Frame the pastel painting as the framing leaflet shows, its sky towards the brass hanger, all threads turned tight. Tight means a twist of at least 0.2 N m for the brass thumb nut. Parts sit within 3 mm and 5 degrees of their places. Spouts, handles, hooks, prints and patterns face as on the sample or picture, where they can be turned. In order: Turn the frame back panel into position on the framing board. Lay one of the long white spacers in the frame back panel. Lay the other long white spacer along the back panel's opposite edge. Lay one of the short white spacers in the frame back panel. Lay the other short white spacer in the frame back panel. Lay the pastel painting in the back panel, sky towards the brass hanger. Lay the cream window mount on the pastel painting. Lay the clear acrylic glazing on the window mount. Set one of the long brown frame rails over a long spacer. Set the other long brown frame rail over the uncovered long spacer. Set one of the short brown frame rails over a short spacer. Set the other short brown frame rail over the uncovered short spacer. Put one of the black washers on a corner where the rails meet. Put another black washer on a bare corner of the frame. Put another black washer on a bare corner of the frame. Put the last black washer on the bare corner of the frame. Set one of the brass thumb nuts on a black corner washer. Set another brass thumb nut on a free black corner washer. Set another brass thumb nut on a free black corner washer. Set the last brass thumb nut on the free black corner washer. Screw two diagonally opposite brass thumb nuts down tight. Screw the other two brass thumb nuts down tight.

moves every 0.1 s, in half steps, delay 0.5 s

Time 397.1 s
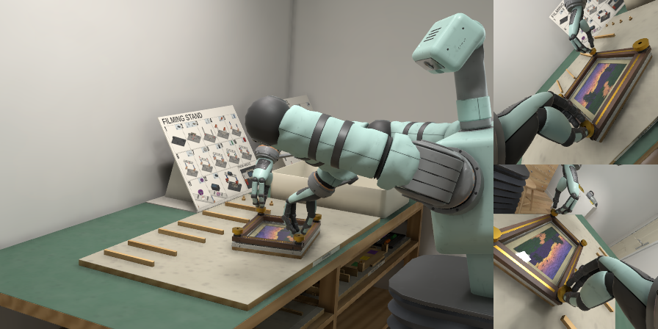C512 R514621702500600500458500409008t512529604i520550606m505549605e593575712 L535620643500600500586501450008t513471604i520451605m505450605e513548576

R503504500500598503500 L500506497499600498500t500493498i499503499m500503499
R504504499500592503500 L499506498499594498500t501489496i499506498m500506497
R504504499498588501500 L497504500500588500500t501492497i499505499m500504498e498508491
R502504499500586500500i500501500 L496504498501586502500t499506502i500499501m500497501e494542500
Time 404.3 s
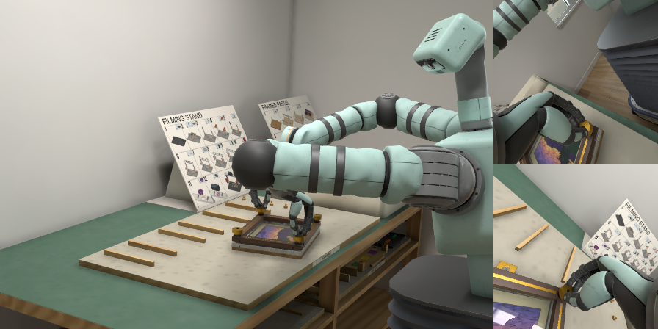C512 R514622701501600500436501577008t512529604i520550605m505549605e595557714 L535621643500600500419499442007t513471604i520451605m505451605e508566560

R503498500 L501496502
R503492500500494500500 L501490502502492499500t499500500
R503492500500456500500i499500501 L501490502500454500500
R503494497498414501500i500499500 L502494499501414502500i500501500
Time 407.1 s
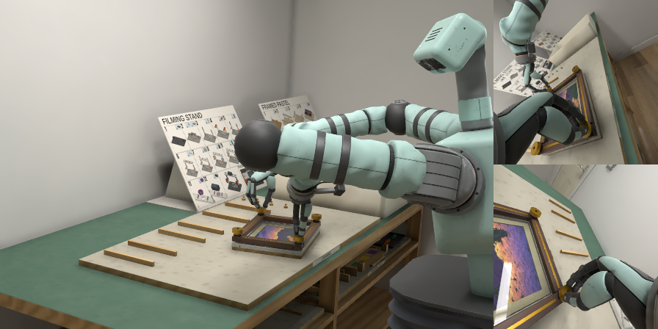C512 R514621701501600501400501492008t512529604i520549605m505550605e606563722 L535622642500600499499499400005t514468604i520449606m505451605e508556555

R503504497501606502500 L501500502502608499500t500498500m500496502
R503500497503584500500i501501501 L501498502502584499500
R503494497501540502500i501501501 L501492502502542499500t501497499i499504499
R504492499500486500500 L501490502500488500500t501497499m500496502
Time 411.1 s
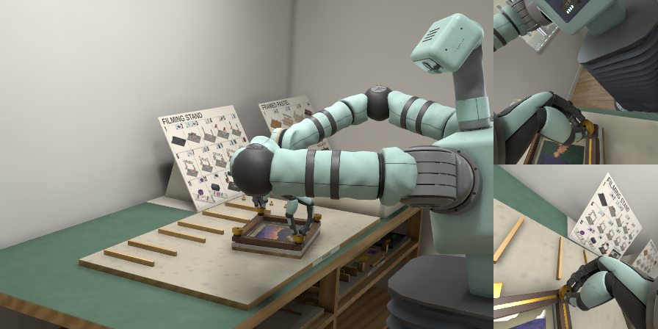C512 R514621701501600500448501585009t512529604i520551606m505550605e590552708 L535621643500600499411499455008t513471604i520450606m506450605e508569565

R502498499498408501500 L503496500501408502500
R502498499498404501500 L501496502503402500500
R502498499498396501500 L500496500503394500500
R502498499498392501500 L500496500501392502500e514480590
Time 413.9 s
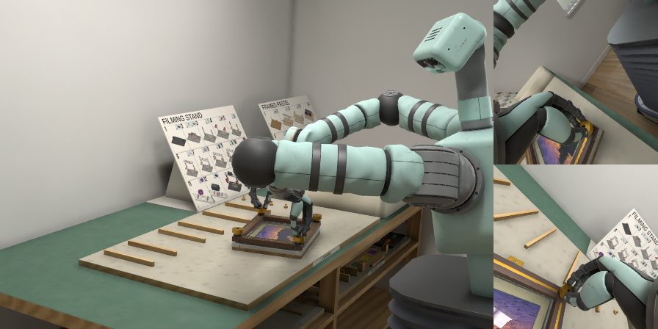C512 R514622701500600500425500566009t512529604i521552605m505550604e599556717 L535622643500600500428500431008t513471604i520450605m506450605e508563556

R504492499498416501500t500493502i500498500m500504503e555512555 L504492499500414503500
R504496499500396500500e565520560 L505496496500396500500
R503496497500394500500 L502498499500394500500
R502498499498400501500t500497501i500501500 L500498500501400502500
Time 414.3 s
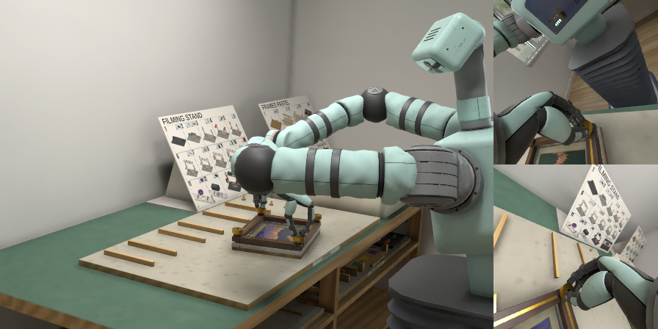C512 R514622701500600500473500596005t512532604i520552606m505546603e587553705 L534622643500600500402500481007t513470604i519451605m505451605e509569569

R501498502498406501500i500501500 L502498499503410500500
R503498503500408500500 L503498497502412499500
R501496502498410501500 L504498499500412500500e499500508
R500496500498410501500 L501496502501408502500
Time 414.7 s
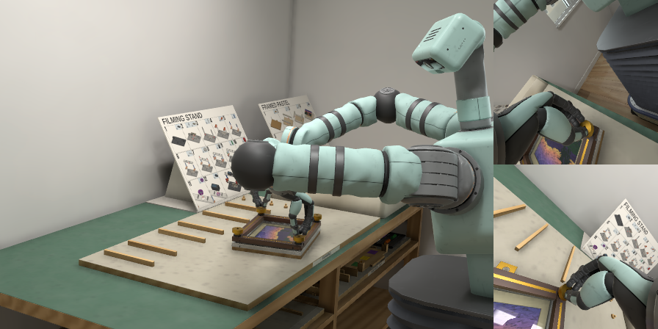C512 R514621701501600501422500563005t513531604i520549605m505549605e596554714 L535621643499600499432499427008t513471604i520450606m506450605e508565558

R500498500500404500500 L498496501503400500500
R502498499500396500500 L500496500503394500500
R502498499497392500500 L500496500501392502500
R502498496497404503500 L500498500500406503500
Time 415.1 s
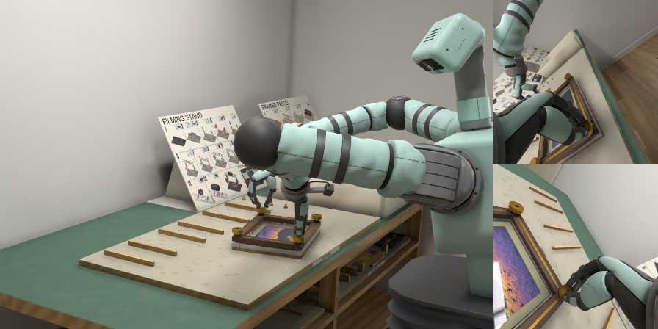C512 R515621701501600501400502496008t513529604i520549605m505549605e606559722 L535621642500600499495499400008t513471604i520450606m506450605e508554554

R503504495498446501500 L500504500500446503500
R503508495502498499500 L502508499498496501500
R502504496504552499500e539508527 L502504496497552500500
R502504499503590500500 L502504496497590500500
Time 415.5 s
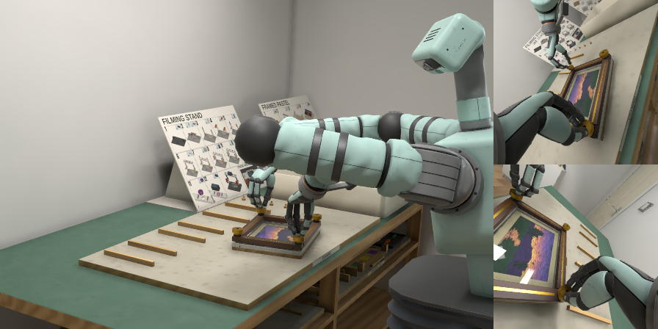C512 R514621702501600501429502429008t513529604i520550605m505549605e603570720 L535621643501600500565499424008t513471604i520450606m506450605e509555563

R503504500500606500500 L500504497500606500500
R503504500500606500500 L497504497500606500500t499503501e492514423
R502504499498600501500 L497504497499602498500t498504501i500502499
R502504499498596501500 L497504497499596498500
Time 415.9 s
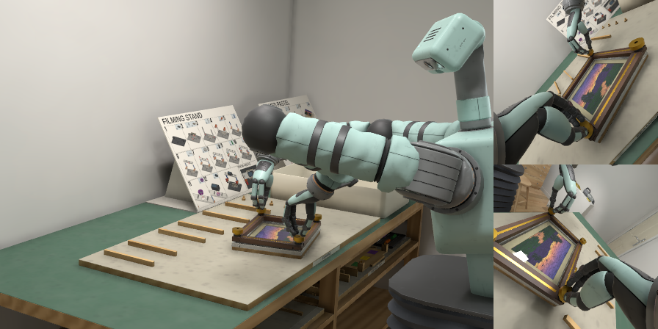C512 R514622701500600500449500414008t511529604i520550605m505549605e595574714 L535622643500600500581500442007t513470604i520450606m505451605e512552575

R503504500500592500500 L497504500502592499500t498505501i500503499m500498501e498512491
R503504500501590502500e469474482 L496504501503590500500t498506501e496548501
R503504500501594502500 L496502501502594499500i500503499
R503504500500602500500 L496502501502602499500t497506501
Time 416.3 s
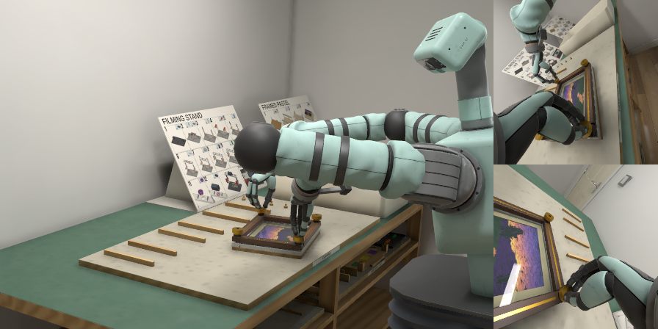C512 R514622701501600501404501474008t512529604i520549605m505550605e606569722 L535622643500600499518499402005t514468604i520448606m505451605e508557557

R503504500498606501500 L500502503502606499500m500497501
R504504499501608502500m499498500e428484435 L501502502502608499500t500499500i499504499m500497502
R506504498501584502500 L501500502502584499500t501497500i499504499
R506504498501540502500 L501500502500540500500i499504499m500496502
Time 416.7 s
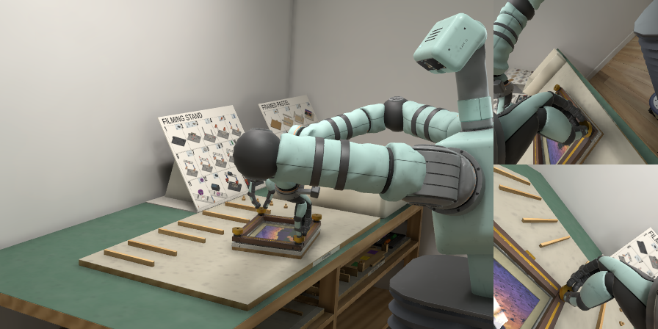C512 R514622701501600501409500542008t513529604i520549605m506551605e603560720 L535622642499600499450499413006t514469604i520449605m505451605e508560554

Rm499496499 Lt501497500i499505499
L503500500501502502500
Lm501495502
hold
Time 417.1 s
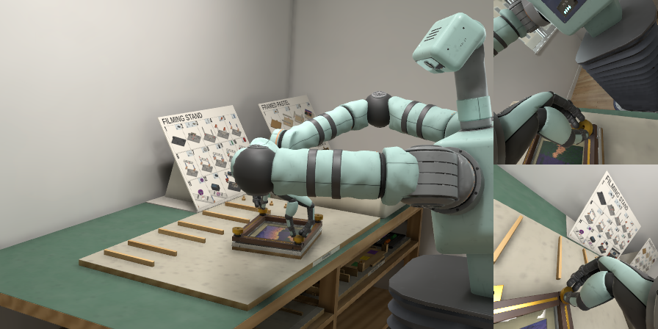C512 R514622701500600500464500593009t512529604i520549605m506552606e590556709 L535622643500600500404500473010t512474605i520449605m505452604e508569566

R503498500500492500500t499491501i500506500m501507501 L499496498499492498500t501503499i499499499m501490502
R503488500500476500500t499483500i500512500m501513500 L499490496500476500500t501510499i500492499m500483501
R503484500498456501500t498481500m501513500 L498486491500458500500t500513499i500489498m500480500
R502488499498436501500t500491500 L497490487502442499500t500509500i500489500m500490499
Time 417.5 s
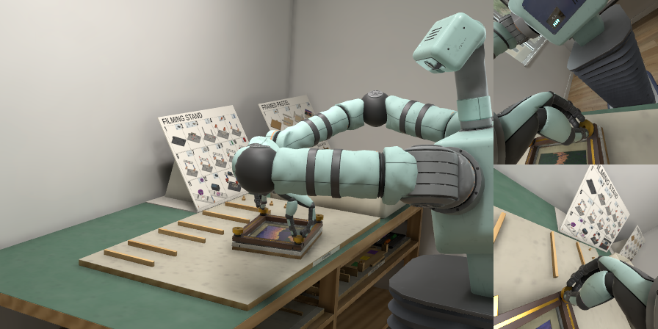C512 R514622701500600501474499597006t514530604i520550605m505548605e587555706 L535622643499600500402499482009t512472605i520450606m505451605e509570570

R502492499501426502500t500499500i500503500 L495494485502432499500m500500499
R503496500501424502500 L495496485500428500500t500501500m500505500e497474442
R503498500498424501500 L495498488500434500500
R502498499497424500500 L497496490500446500500
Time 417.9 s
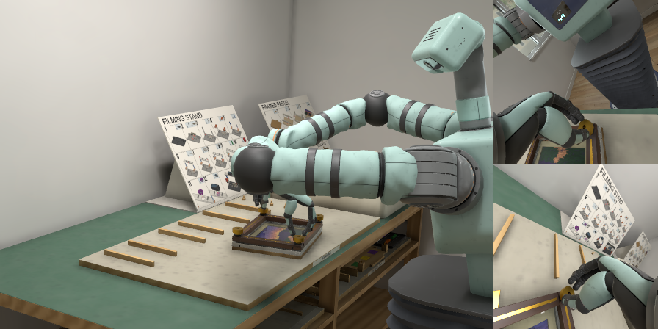C512 R514621701501600500462500592024t513520605i520557605m505556605e588555708 L534621642499600500405499470021t513477604i520446605m506440606e509569567

R502496499498424501500e530512519 L498496491502462499500
R501496502498424501500
R501496502498424501500 L502498499
R502498499498424501500
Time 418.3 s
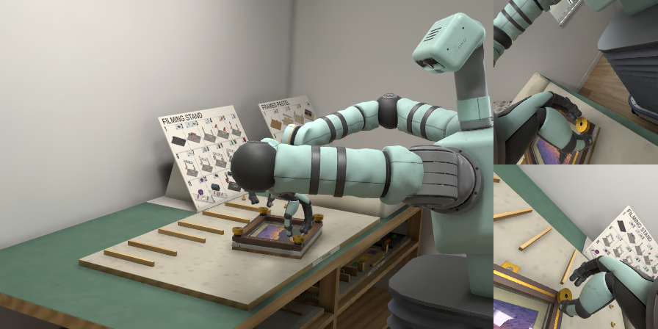C512 R514620701501600501419500558033t513516604i520562605m506562605e599558717 L533620639500600500432499427034t513483604i520438605m506436605e507565554

R502496499500424500500
R502496499500424500500
R502496499500430500500
R502496499500438500500
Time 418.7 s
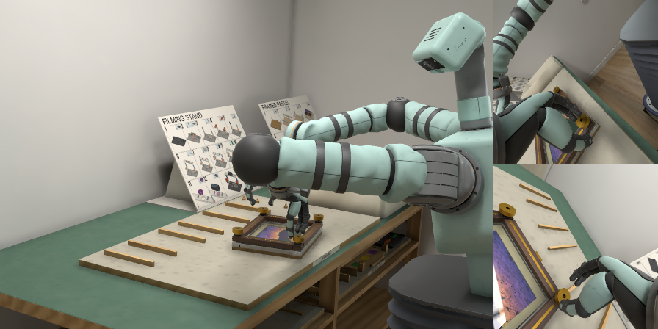C512 R514620701501600500400501504033t513516604i520562605m506562605e606561722 L532620638500600500450501413033t513483604i520438605m506437605e508561548

R502498496500456503500
hold
R503496497500496500500
hold
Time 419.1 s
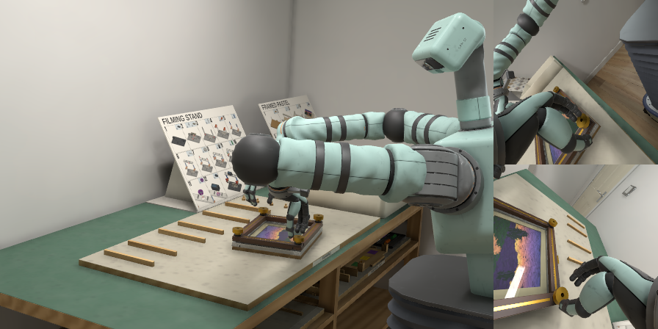C512 R514619702501600500413501450033t513516604i520562605m506562605e606568722 L532620638500600500450500414033t513483604i520438605m506437605e508561548

hold
hold
hold
R503498500
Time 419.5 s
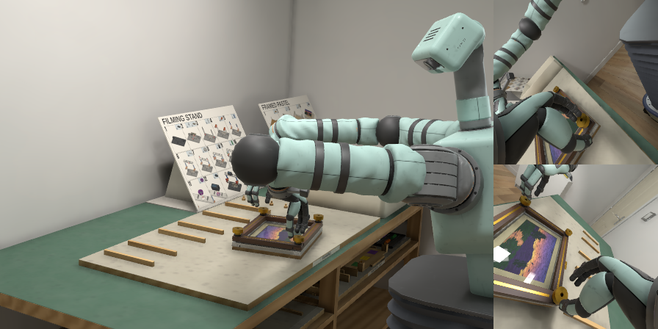C512 R514619701499600500429499429033t513516604i520562605m506562605e602573719 L532620638500600500450500414033t513483604i520438605m506437605e508561548

R501498502
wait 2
R503496497502500499500
hold
R503498497 L502498499
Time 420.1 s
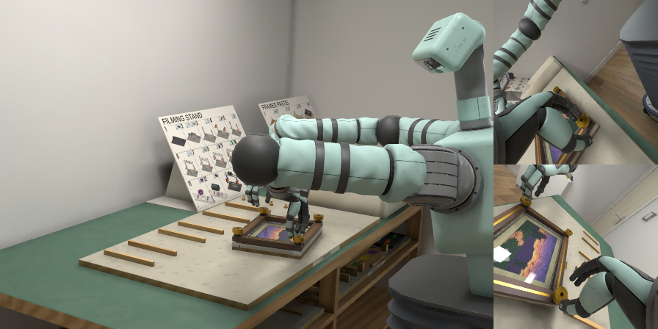C512 R514619702500600500429500429033t513516604i520562605m506562605e602572719 L532620638500600500450500414033t513483604i520438605m506437605e508561548

R509504498 L500504497
R513510500 L499508498
R510514499 L500510497498498501500
R504516499 L502510499
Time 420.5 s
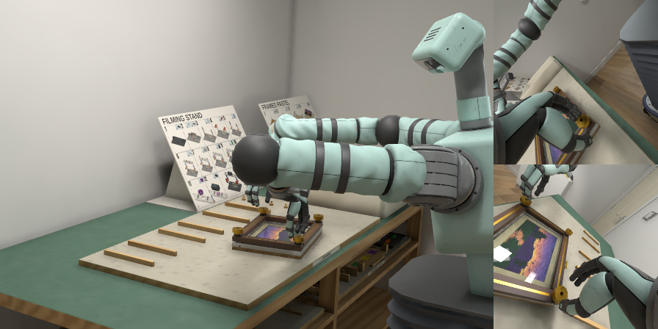C512 R514619702500600500429500429033t513516604i520562605m506562605e601572719 L532620638500600500450500414033t513483604i520438605m506437605e508561548

R504516499 L502512499
R502512499 L500514497
R499506498 Li501499501
hold
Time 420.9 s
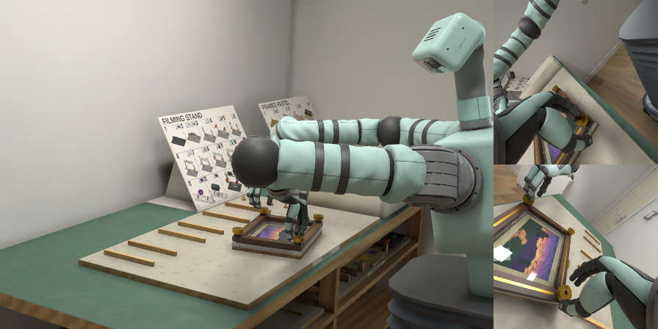C512 R515621702500600500429501429033t513516604i520562605m506562605e603573720 L532622638500600500450500413033t513483604i520438605m506437605e508562548

hold
hold
Li500498502
Lm499498502
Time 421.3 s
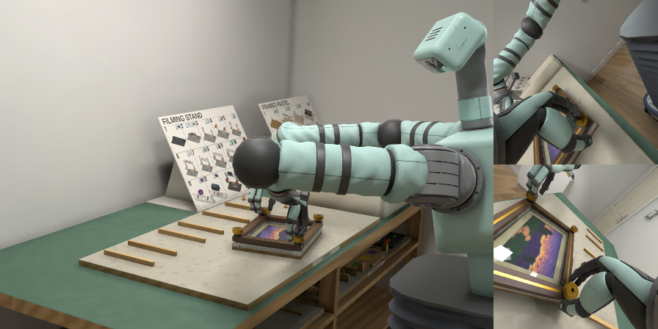C512 R516625702500600500429500429033t513516604i520562605m506562605e603575719 L532622638500600501450501413032t513483604i520439604m505439604e508562549

hold
R499496498
L500516497i501497501
Lm500498501
hold
Rt500504500i500497500m500498500 Li501496500
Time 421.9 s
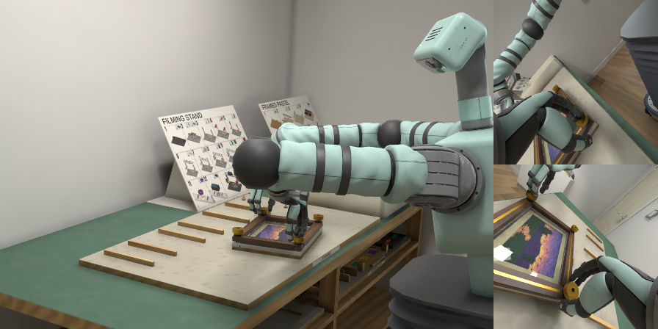C512 R516625702500600500429501429033t513516604i520562605m506562605e602575719 L532622638501600501451501413032t513483604i520439606m505439605e508562548

Rt500509500i500492500m500492500 Lm500497501
Rt500504500i500496500m500496500
Rt501510498i500496499m499496499
Rt502520493i499493497m499493497 Li501496501
Rt503531486i498487495m499487494
Rt503531486i498487495 Li502495501
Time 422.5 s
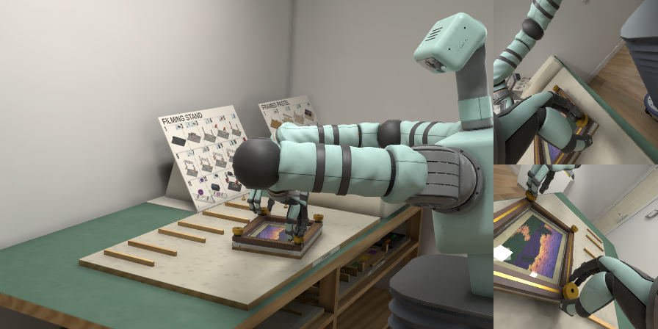C512 R515625701500600500429501429030t513518604i520561605m506561605e602575719 L532622638501600501450502413032t513483604i520439605m505439605e508562548

Rt504531486i498485495m500486494 Lm500496501
hold
hold
Li501495501m500496502
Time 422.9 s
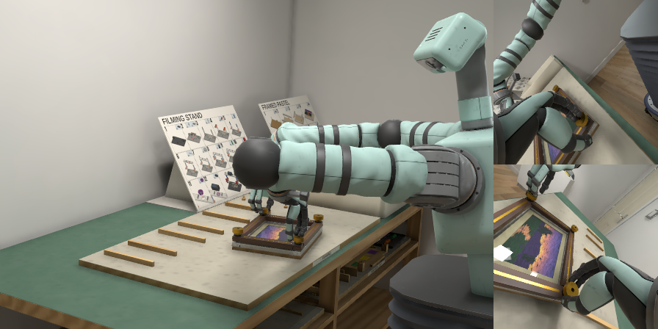C512 R516625702500600500429501429020t513524604i520555604m505556604e602575719 L532622638501600501450501413032t513483604i520439605m505439605e508562548

R500496497500502500500 Li501495501
R500496497498512501500
R500496497498522501500 Lm499496502
R500498497500526500500 Li501494501
R500498500500528500500
R500498500500528500500
R500498500500528500500
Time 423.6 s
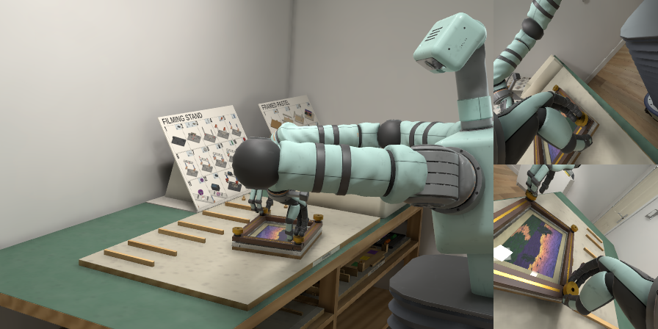C512 R516625702501600500429501430018t513524604i520555604m506556604e603575719 L532622638501600501451501413032t513483604i520438605m506438605e508562548

R500498500500528500500e504480505
R498498501500528500500t510531486m498485494
R498498501500526500500
R498498501500528500500 Lm500497502
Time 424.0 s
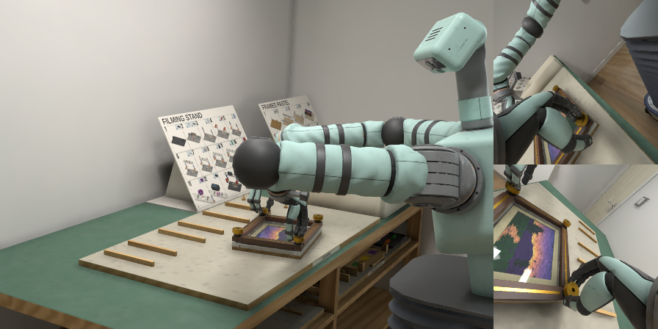C512 R516625701500600500417500444018t510524604i520554604m506556604e606574721 L532622638500600501451501413032t513483604i520438605m505438605e508562548

R498498501500530500500
R498498501500532500500
R498498501500536500500t511531486
R500498503500538500500 Li502494501
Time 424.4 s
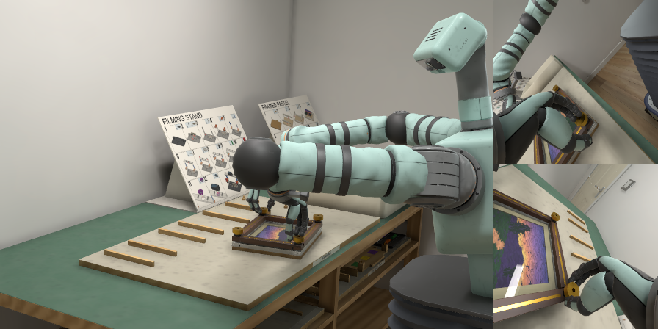C512 R516625701500600500407500463018t508525604i521554604m506556604e608570723 L532622638500600501451501413033t513483604i520438605m505438605e508562548

R500498503501526502500 Li502494502
hold
Rt512531485 Lm500497502
hold
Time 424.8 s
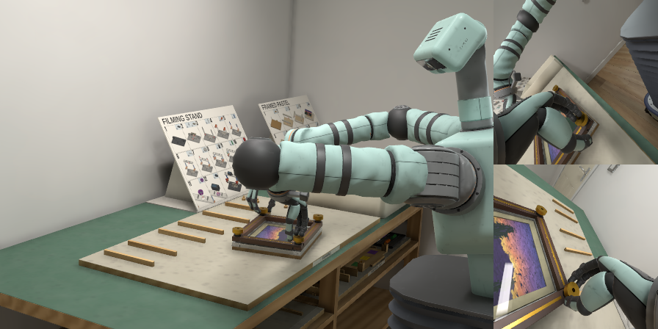C512 R516625701500600500401500484018t509524604i521554604m505556604e608566723 L532622638500600501451501413033t513483604i520438605m505438605e508562548

Rt510525491i497490497m500489496
Rt503509498i499496499m500496499
R500496503t500499500i500501500m500501500 Li502494500
Rt500499500
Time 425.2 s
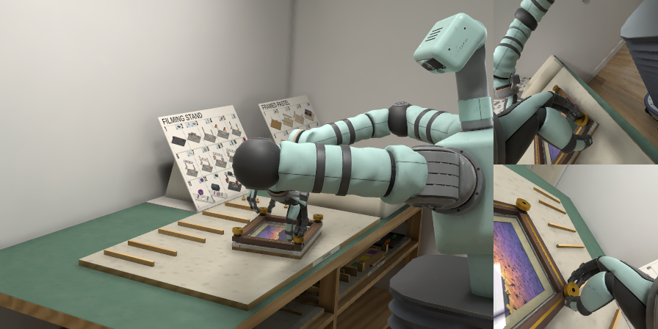C512 R515625701499600500400499501018t509524604i521554604m505556604e608564723 L532622638500600502451502413033t513483604i520438606m505437606e508562548

R501496502t501499500i500502500m500502500
R501496502500500497500t501499500i500502500m500502500 Li501494500m500498501
R500498500500494497500t501494500i500505500m500505500
R502500499500458500500t502494500i499506500
R503500500500420500500t503496500m500502500
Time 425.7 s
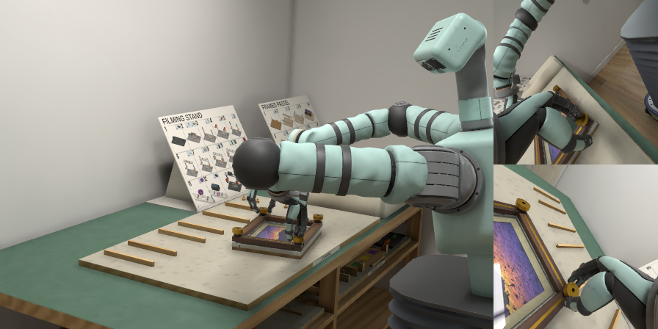C512 R515625701499600500400499501020t508523604i521555605m505557605e608564723 L532622638501600502451502413033t513483604i520438606m506437606e508562548

R501500502500402500500i499501500 Li501494501
R500500500500400500500
R500498497498434501500t501500500
R500496497498474501500 Lm499498502
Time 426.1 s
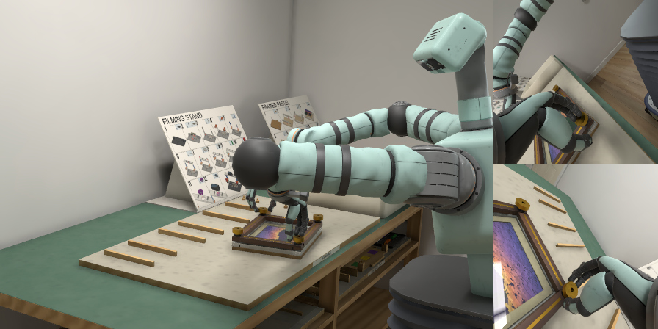C512 R515625702501600500400501500026t509521604i521558605m505560605e607564723 L532622638500600501451501413033t513483604i520438605m506438605e508562548

Ri500500501
hold
hold
hold
